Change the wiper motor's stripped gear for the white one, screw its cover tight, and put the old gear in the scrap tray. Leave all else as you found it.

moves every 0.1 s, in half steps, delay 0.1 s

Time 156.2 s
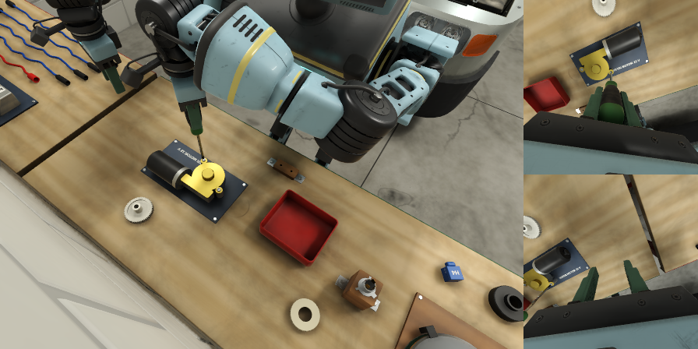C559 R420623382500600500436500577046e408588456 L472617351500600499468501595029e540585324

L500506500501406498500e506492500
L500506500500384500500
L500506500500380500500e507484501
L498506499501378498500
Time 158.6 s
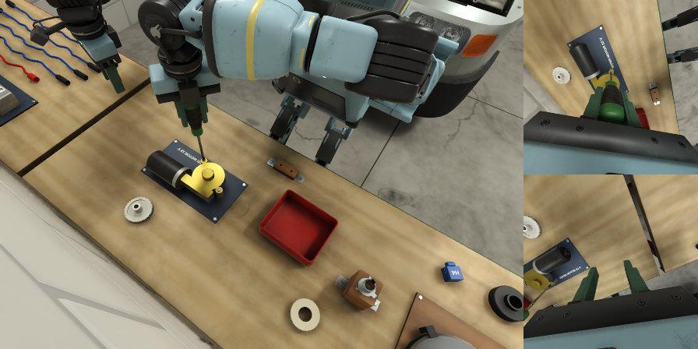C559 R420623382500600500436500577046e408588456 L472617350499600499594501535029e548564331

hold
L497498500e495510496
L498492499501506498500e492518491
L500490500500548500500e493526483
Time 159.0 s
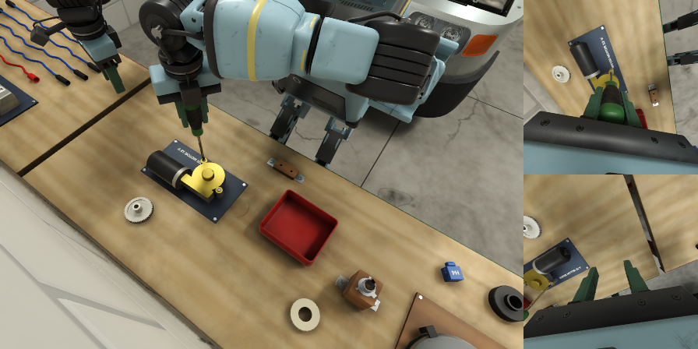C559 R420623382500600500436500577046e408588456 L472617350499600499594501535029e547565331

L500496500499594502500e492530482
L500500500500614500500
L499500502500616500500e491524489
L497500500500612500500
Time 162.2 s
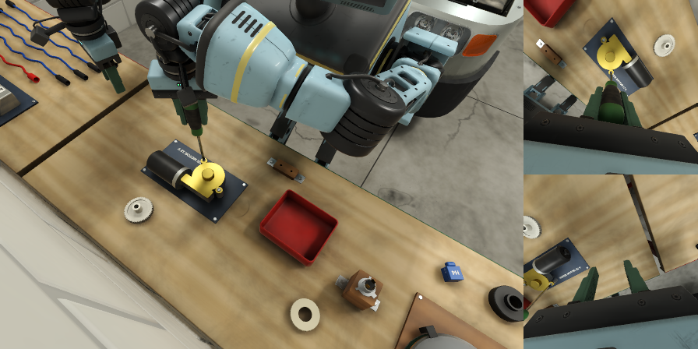C559 R420623382500600500436500577046e408588456 L472617351500600500401500485029e542581324

L500506500500378500500
L498506499500378500500e509480505
L498506499503378500500
L498506499503378500500e508478507
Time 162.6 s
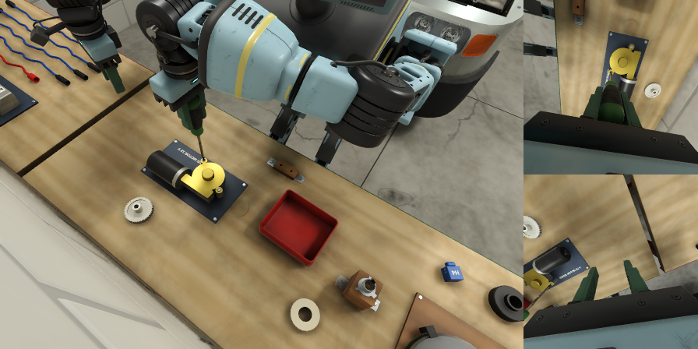C559 R420623382500600500436500577046e408588456 L471617351500600500449500414029e543577325

L498506499501380498500
L498506499501380498500e508476509
L500506500500378500500
L500506500500378500500e509472514
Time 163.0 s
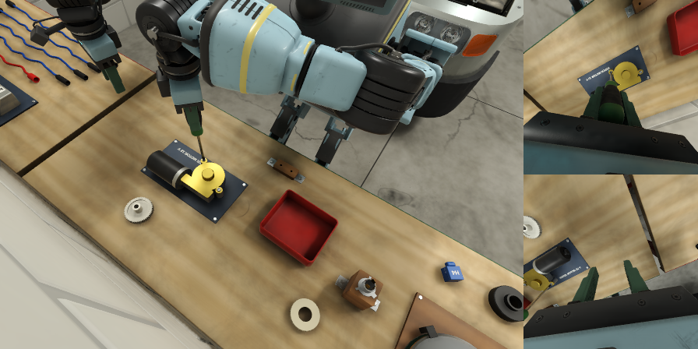C559 R420622382500600500436500577046e408588456 L471617350500600501535501406029e545572327

L498506499501378498500
L498506499501378498500e505474518
L500506500500380500500
L502506501500392500500e503490505
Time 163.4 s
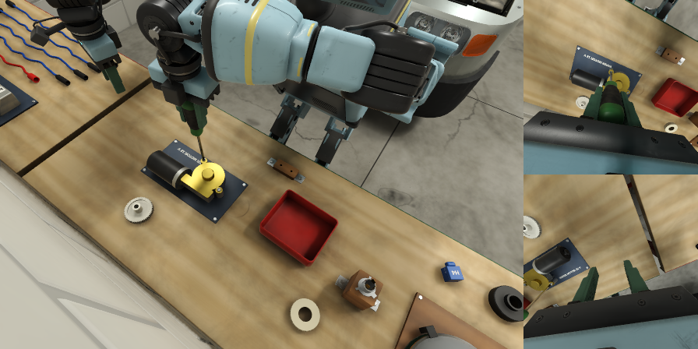C559 R420623382500600500436500577046e408588456 L471617350499600500595501469029e547566330

L500506500500408500500e498516487
L501506498501440498500e496524483
L500506497503474500500
L500506500500492500500
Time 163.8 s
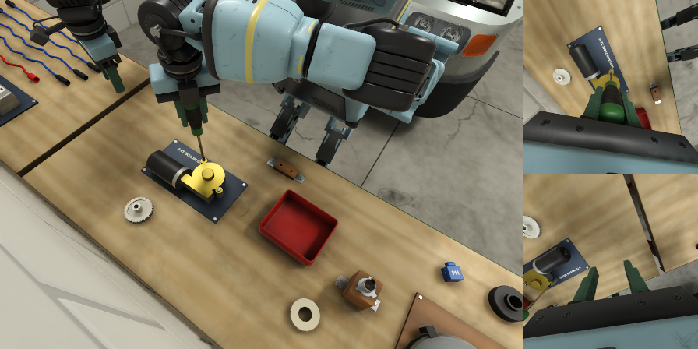C559 R420623382500600500436500577046e408588456 L472617350499600500594501534029e547567329

hold
hold
L498498499
L500492500500508500500
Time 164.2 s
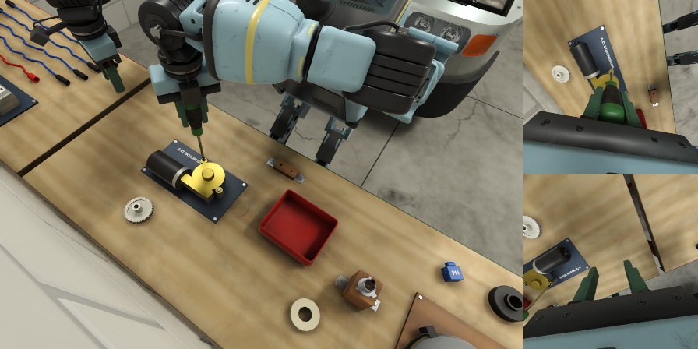C559 R420622382500600500436500577046e408588456 L472617350499600499594501535029e547567330

L500490500500550500500
L500494500500594500500
L498500499500614500500e493526486
L498500499499618502500
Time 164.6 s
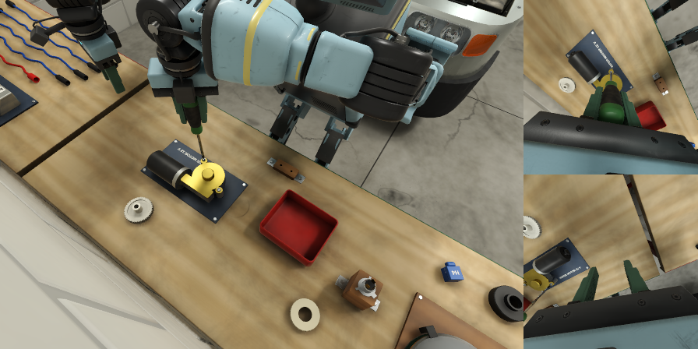C559 R420622382500600500436500577046e408588456 L472616350499600500600501500029e546570328

L499500502499618502500
L499500502500618500500e491522492
L500500500498618499500
L502500501499618502500
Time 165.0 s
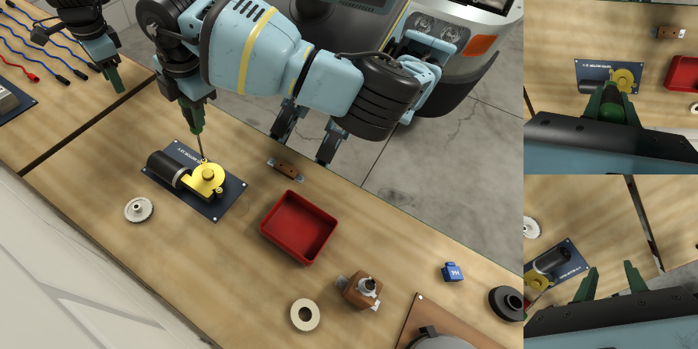C559 R420622382500600500436500577046e408588456 L471616350499600501563501422029e544575326

L500502503500620500500e491522495
L500500500498620499500
L499500502497618500500
L500500500499618502500e491516498
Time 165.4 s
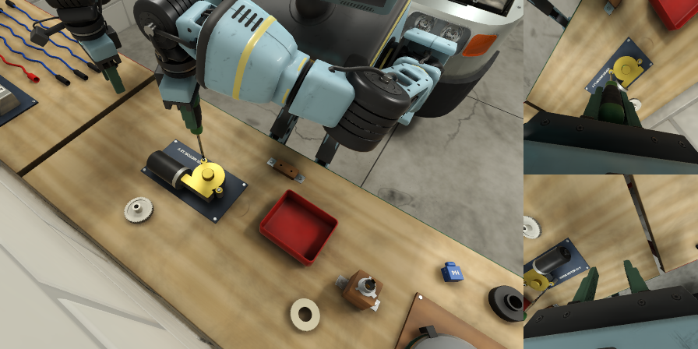C559 R420623382500600500436500577046e408588456 L471616350500600501479501402029e542580325

L502500501500620500500
L502500501500620500500e493514499
L500500500500618500500
L501500498500618500500e496510499
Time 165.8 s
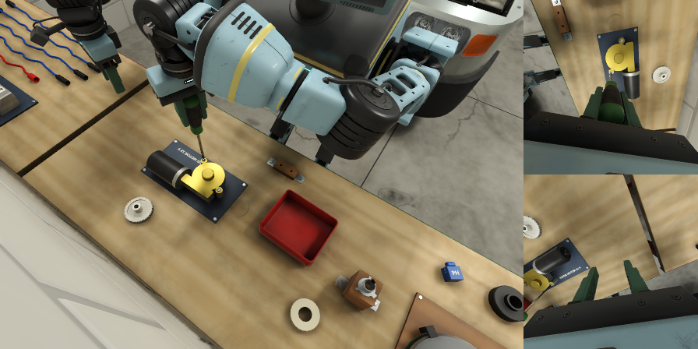C559 R420623382500600500436500577046e408588456 L471616351501600500410501456029e540584324

L500500500499620502500
L500500500499620502500
L500500500500618500500e496514499
L501500498500616500500e498506499
